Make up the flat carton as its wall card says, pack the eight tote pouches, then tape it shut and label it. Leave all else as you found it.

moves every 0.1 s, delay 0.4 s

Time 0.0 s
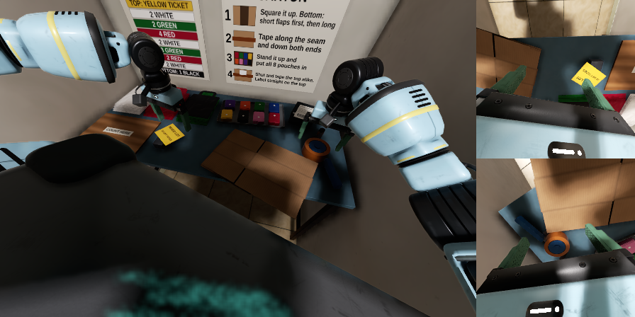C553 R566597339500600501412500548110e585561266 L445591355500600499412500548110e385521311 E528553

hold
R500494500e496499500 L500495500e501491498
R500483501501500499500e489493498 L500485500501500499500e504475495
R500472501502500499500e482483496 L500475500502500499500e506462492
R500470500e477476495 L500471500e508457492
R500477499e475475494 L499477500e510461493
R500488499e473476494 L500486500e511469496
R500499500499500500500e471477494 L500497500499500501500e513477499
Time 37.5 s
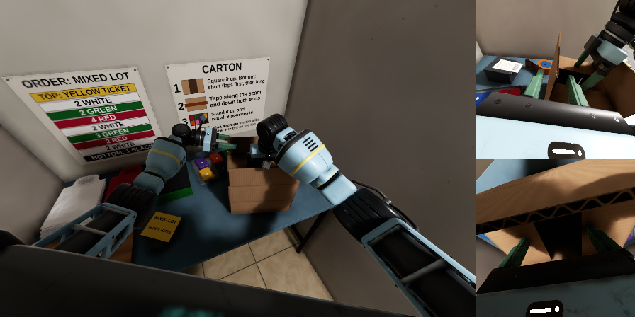C541 R525615364499598521400500495110e569582292 L500598385598521504504500400044e431592306 E509541

L500500500500500500464
hold
hold
hold
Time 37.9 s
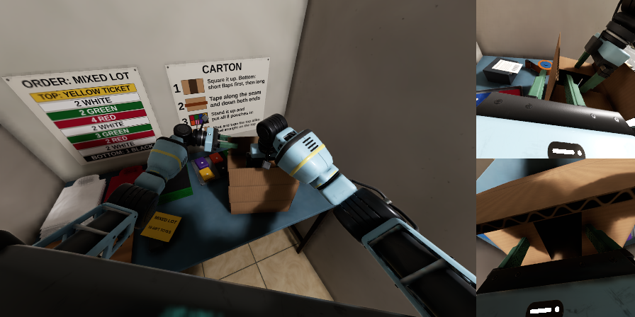C541 R525615364499598521400500495110e569582292 L500597385598521504505500400021e432592306 E509541

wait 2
L501501498505500500500
L501501495509500501500
L501501493511500501500
L501501493512500501500
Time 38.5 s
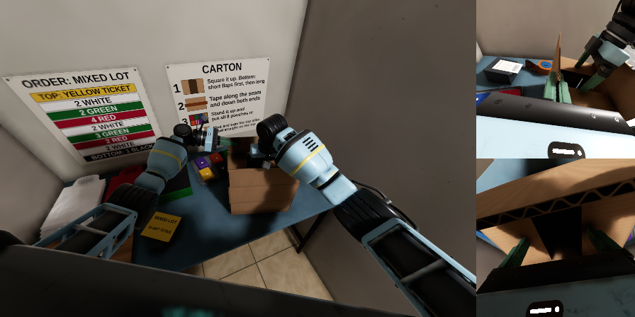C541 R525615364499598521400500495110e569582292 L500598385598521505505500400002e431592306 E509541

L501502493512501501500
L501502494512501501500
L501503494512501501500
L501503493512501501500
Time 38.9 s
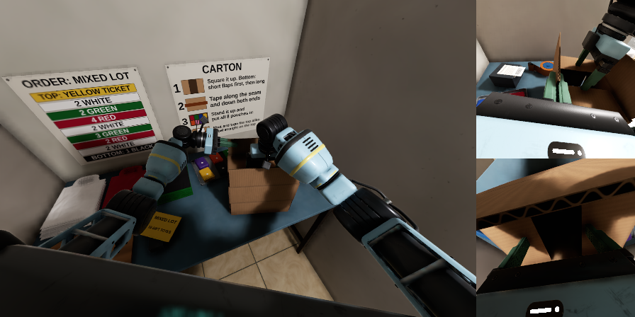C541 R525615364499598521400500494110e569582292 L500598382598520509505518402002e429597303 E509541

L501504493512501501500e493509492
L501504493512501501500e494508492
L501504493512501501500
R501499501 L501505494512501501500
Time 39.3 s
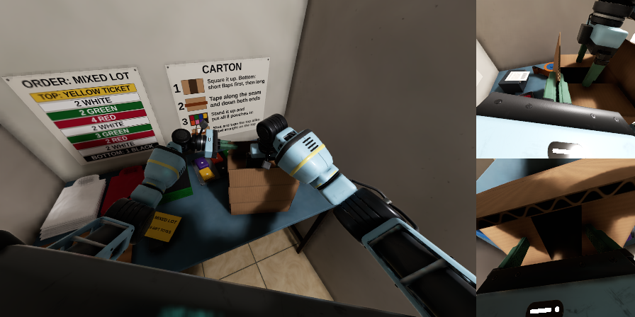C541 R525615364499598521400500494109e569582292 L500598380597520512505532405002e428601299 E509541

R500480500 L501505494512501501500
R499459497502500500460e505483507 L501506494512501501500
R496450491506500500460e509484505 L500506494512501501500
R494451485509500501460e515487502 L500506494512501501500
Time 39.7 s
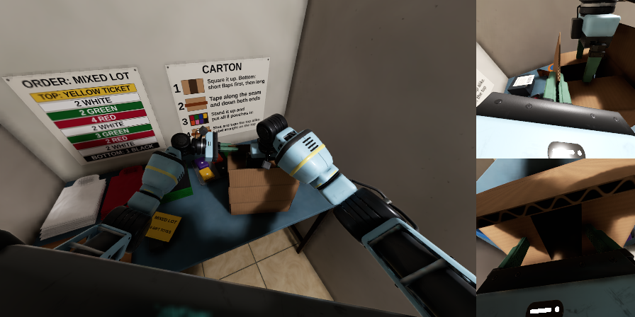C541 R525614364499598520400500494109e569582292 L501600377597518515505550413002e426605296 E509541

R492455479513500501460e524485501 L500507495512500501500
R492462473515500501460e531481500 L500507496512500501500
R495476464516500501468e538483496 L500508496513500501500
R499491458517500501500e538493491 L500508496512500501500
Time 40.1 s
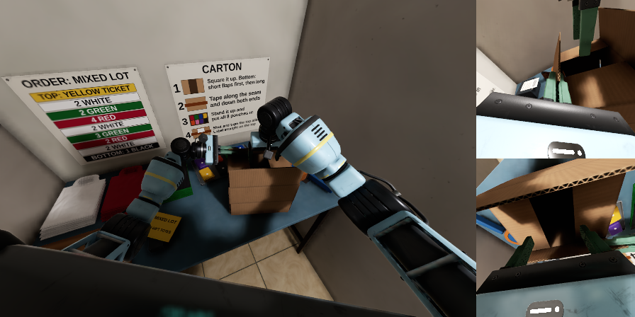C541 R523596360499596528400500494076e573575294 L501601374597516517503562422002e425608292 E509541

R501506458518500501500e532509487 L500508496512500501500
R502515464518500501500 L500509496512500501500
R501525482518500501500 L500509496511500501500
R500529502518500502500 L500509497511500501500
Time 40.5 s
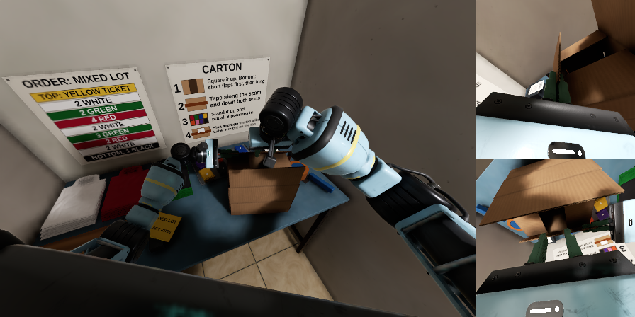C541 R521585345498586551400501495030e588570292 L501603373597513520503575434002e425612289 E509541

R499522520518500501500 L500509497511500502500
R498511531518500501500 L500510498511501502500
R497507535518500501500 L500510498511501502500
R498509535518500501500 L500510497510501502500
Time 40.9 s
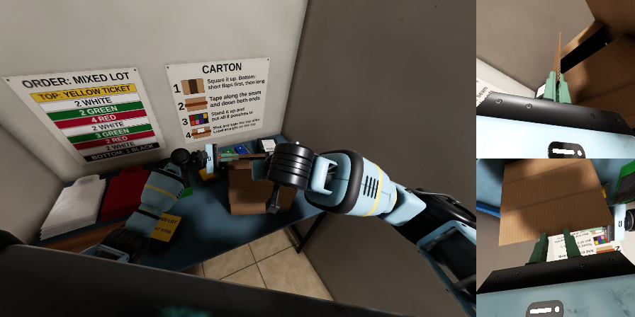C541 R521594337497569572400500495030e596579285 L501605371597510523503586449002e425614286 E509541

R499511535517500501500 L501508496506501501500
R500511535515500501500
R499509536513500501500
R499508536511501500500
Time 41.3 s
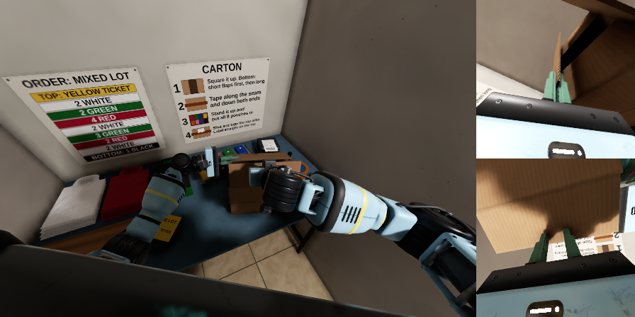C541 R520598350496548588400500495030e596584283 L501608370597507525503593464002e426616283 E509541

R499510531508501500500
R499513523506500500500 L500504499499502501513
R500510512
hold
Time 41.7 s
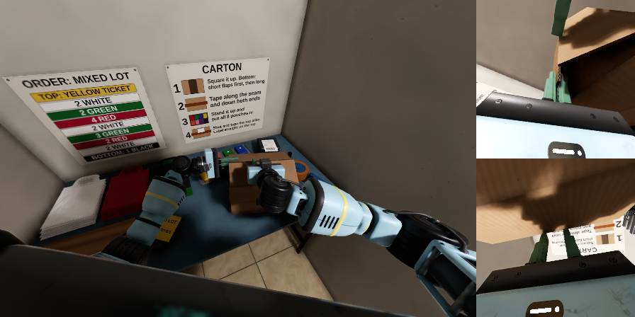C541 R520601364495529595400501495030e593589282 L501608370596506526503594467002e427617282 E509541

hold
L497502500
L483502499
R501506502 L467503499
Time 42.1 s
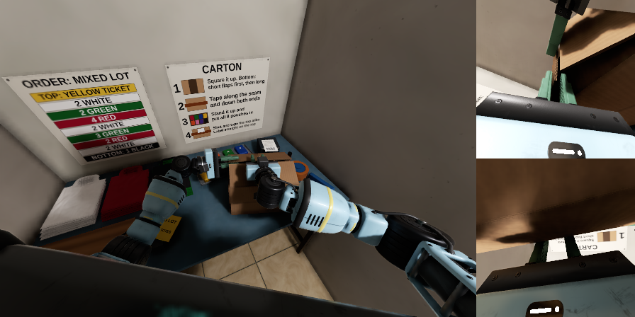C541 R519604370494524597400500494030e591591282 L501608370597507525502594467015e427617283 E509541

R501513501501501500500e499503499 L458503499
R501520501502501500500 L460501499499500500500
R502526500502501500500 L475500500
R501525499502501500500
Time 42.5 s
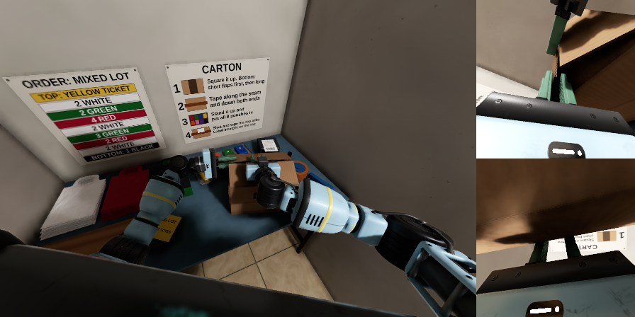C541 R519604370494523597400500494030e591591282 L492609369597507524501594466015e423617282 E509541

R501518498
R501511499499500499500
R501508499
hold
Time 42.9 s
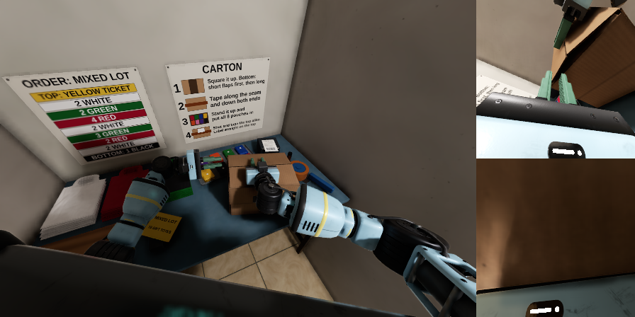C541 R519611370495518598400500495030e590594279 L483609369597507524501594466015e417616280 E509541

hold
hold
L500500501
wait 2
R499489499496499499500
R497470498494499499500e506480511
R496455497495499499500e506473514 L500499501
R497454495495499499500e505474512
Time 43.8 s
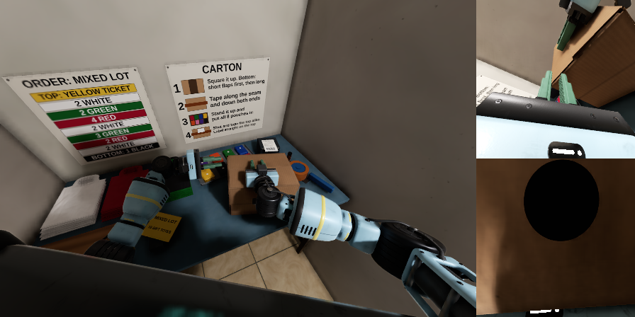C541 R519611370495518598400500495030e589595279 L484609369597507524501594466015e417616280 E509541

R499454494496499500500e505476510
R501457494497500500500e504477509
R501474496
R500490498499500500500
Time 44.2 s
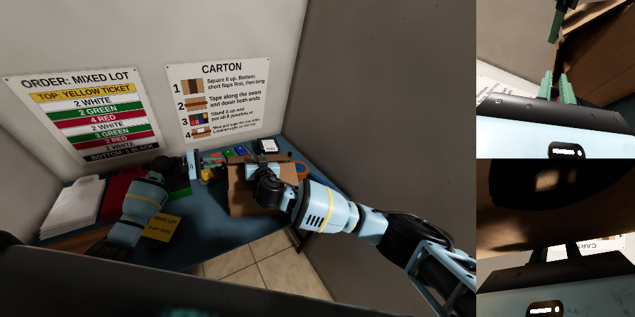C541 R518596368494525597400501493030e592586284 L484609369597507524501594466015e417616280 E509541

hold
L500501500
hold
Le488495502
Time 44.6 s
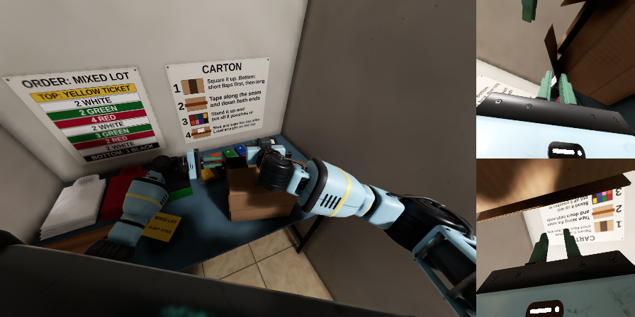C541 R518584367493527596400501493030e593580286 L484609369597507524501594466015e417616280 E509541

Le477490503
Le473487505
L499501500e475486505
Le477485505
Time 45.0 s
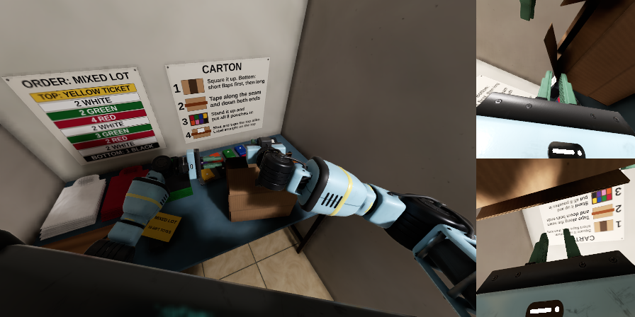C541 R518583367493527596400501493030e593580286 L484609369597507524501594466015e415616280 E509541

Le479483506
Le481483506
L499501500e483483507
Le484483507
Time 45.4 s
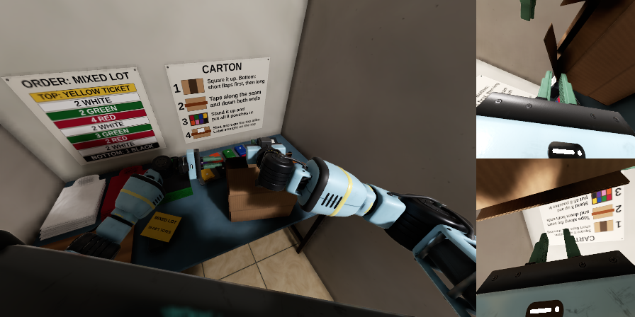C541 R518583366493528596400501493030e593580286 L484609369597507524501594466015e404609283 E509541

L499501500e485482507
Le487482507
Le490485506
hold
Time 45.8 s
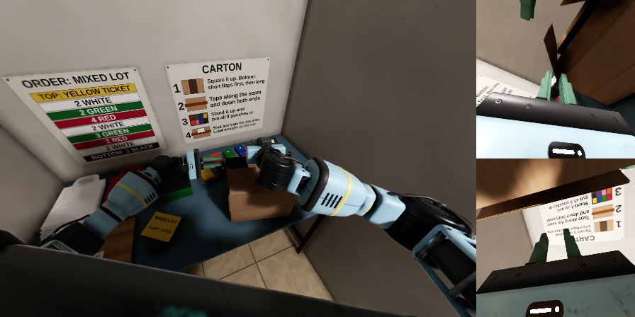C541 R518584367493528596400501493030e593580286 L484609369597507524502594465015e397602286 E509541

L500501500
hold
hold
hold
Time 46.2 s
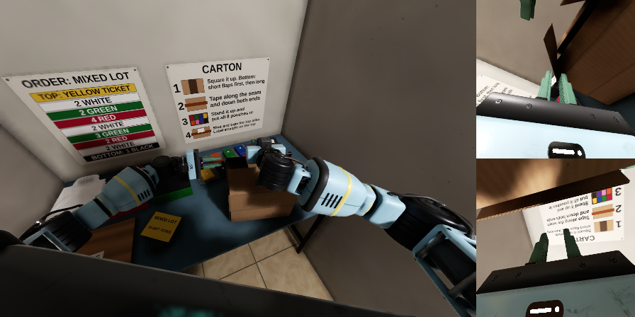C541 R518583366493528596400501493030e593580286 L484609369597507524502594465015e393596288 E509541

R493483482504503501500 L485493512497500511540
R486468462508505501500 L469485524494501523540
R481471454507505501500e482500506 L454480530493500528532
R479488455504505502500e477504506 L449488528491499529500
R478502458e474510504 L445490528491497529500
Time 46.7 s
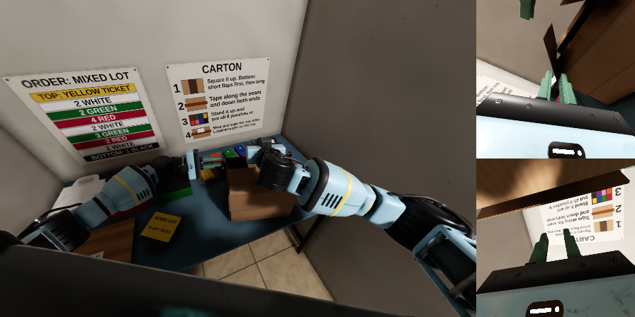C541 R518583366494527596400501494030e592580286 L483609369597509523500594465018e391593290 E509541

R476515460498502502500e473516501 L443492527492495529500
R474525463494500502500e472519498 L443496524493494529500
R473532465492499502500e472521495 L444498521493493530500
R473537468489498502500e474522492 L448504516494491529500
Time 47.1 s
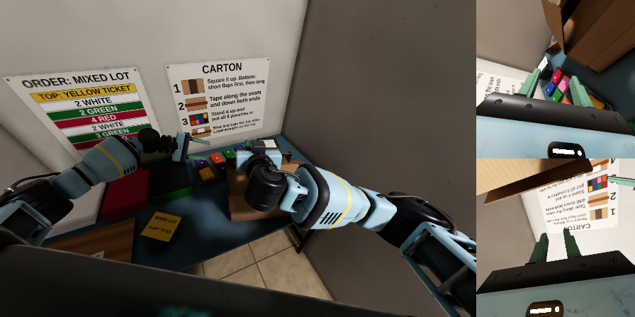C541 R509574347500518598400498500030e583582289 L464602382584550520463581455057e388570300 E509541

R472540470485496502500e475522490 L453508513496490529500
R470540472482495501500e476520489 L460513509497489529500
R470537473479494501500e476519489 L468518505498488528500
R470532474476493501500e476516489 L479523499499488527500
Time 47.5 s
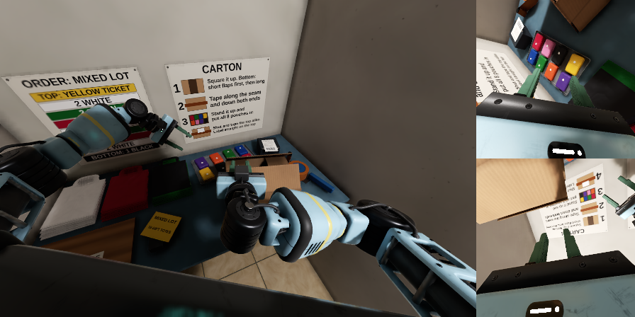C541 R498585331499527596400496500030e572591287 L440601392553582520438554443057e392557305 E509541

R472526477476492501500e478513490 L488526495500488525500
R482514486485495501500e486506494 L495516496501492516500
R494505495494498501500 L499507498501497506500
hold
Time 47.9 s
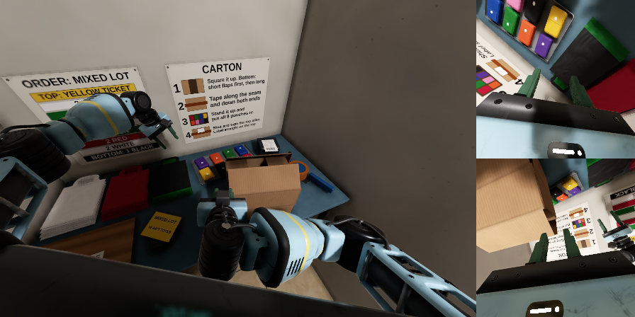C541 R485602319491553584400493494030e561599282 L423607395511597523433524429057e396553308 E509541

hold
hold
hold
hold
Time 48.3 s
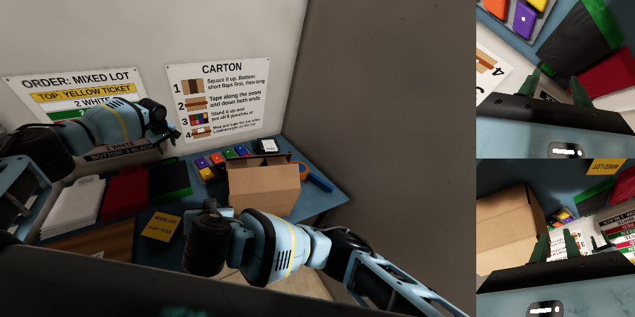C541 R479607315485568572401490489030e558601281 L421613394490597524437512423057e398553309 E509541

L501501499
hold
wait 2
B500499499
B502496496
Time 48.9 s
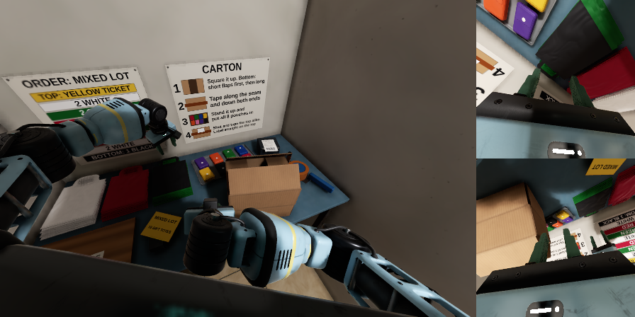C541 R479607315485567572401490489030e558601281 L421613394490597524437512423057e398553309 E509541

B503492491
B505487486
B507483481
B508479477
B509475473
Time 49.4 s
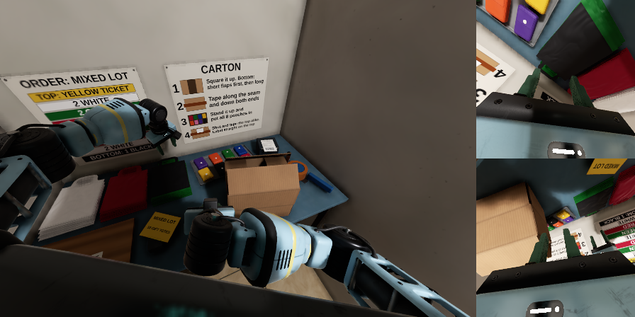C541 R479607315485567572401490489030e559601281 L421614394490597524437513423057e398553309 E509541

B511471470
L501499500 B512468466
B512466464
B513464462
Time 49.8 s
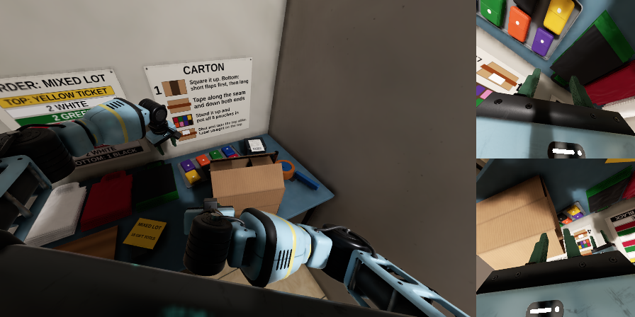C541 R479607315485567572401490489030e558601281 L421614394490597524437513423057e398553309 E509541

B513463460
B513462459
B514462459
B514462459
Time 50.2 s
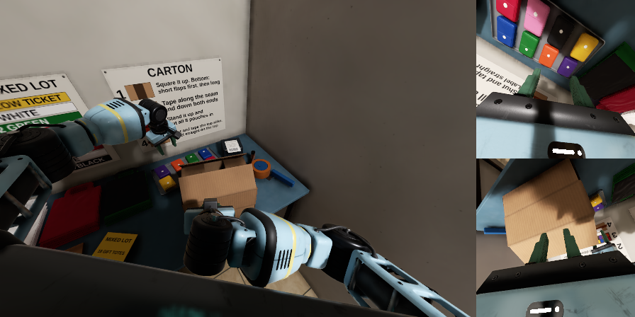C541 R479607315485568572401490489030e558601281 L421613394490597524437512423057e398553309 E509541

B513462459
B513463461
B513465463
B512468465
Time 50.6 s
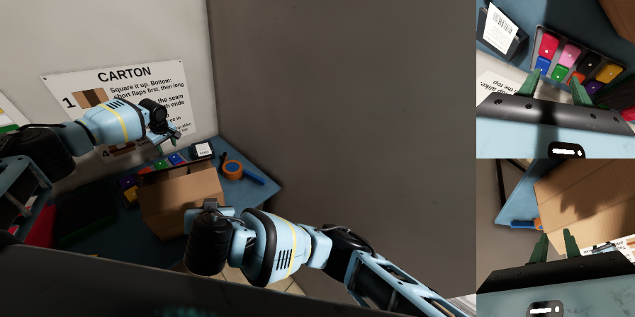C541 R479607315485567572401490489030e558601281 L421613394490597524437512423057e398553309 E509541

B511470468
B510473471
B508477475
B507481479
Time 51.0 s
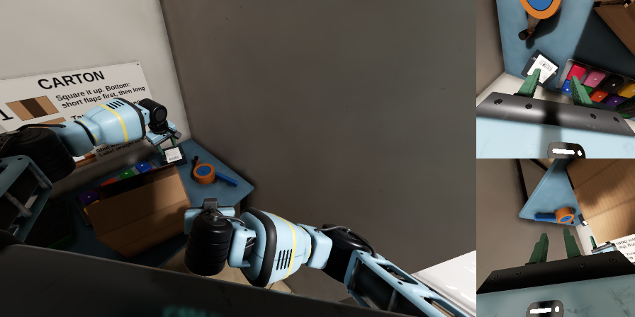C541 R479607315485567572401489489030e558601281 L421613394490597524437512423057e397553309 E508541

B506485484
B504489488
B503494493
hold
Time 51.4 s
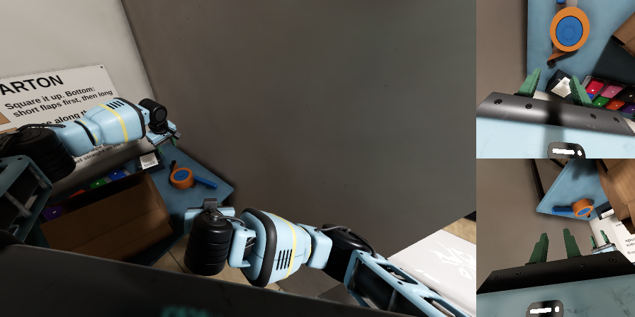C541 R479607315485567572401489489030e557601281 L421613394490597524437512423057e397553309 E508541

hold
hold
hold
hold
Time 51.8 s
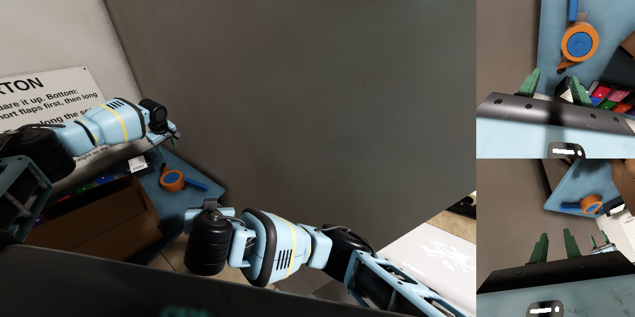C541 R479607315485567572401489489030e557601281 L421613394490597524437512423057e397553309 E508541

hold
hold
hold
R494502495494498500500 L508517491502494511500
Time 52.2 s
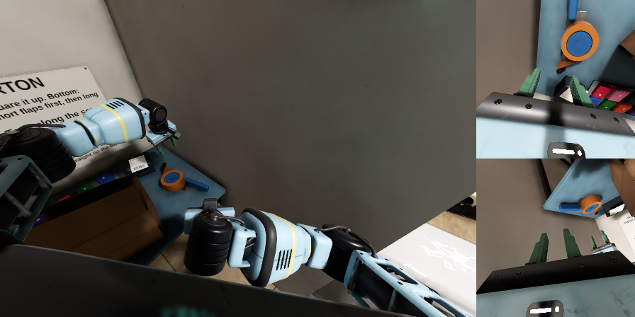C541 R479607315485567572401490489030e558601281 L421613394490597524437512423057e398553309 E509541

R488503491489496500500 L519533481504488521500
R491502493491497500500 L532543474505486524500
L538541472507486522500
L544541470507488519500e547523513
R500499500 L544536472507490515500e550523510
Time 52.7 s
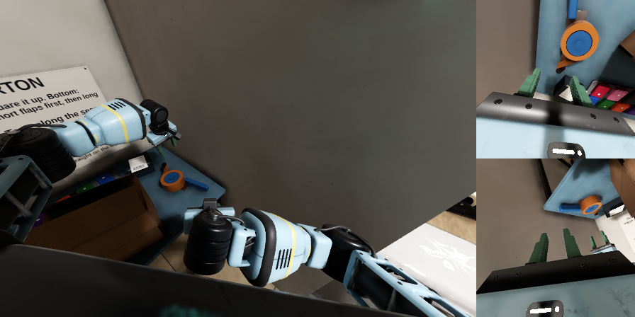C541 R477607313484571568401489488030e556601280 L424618391479594525440508420057e401555311 E509541

L529522483504494509500
hold
L499500500
hold
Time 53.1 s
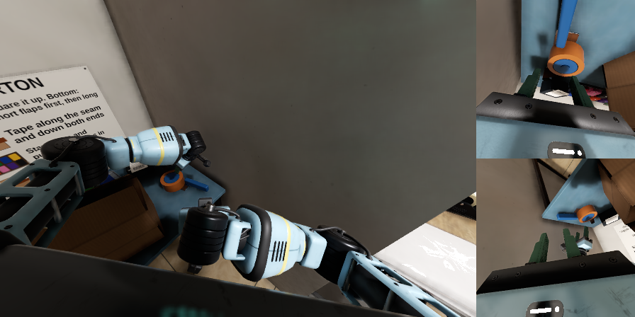C541 R476608312483575564402488487030e554601280 L440636379446580526456500410057e419564315 E509541

hold
L500500500
R501500500
hold
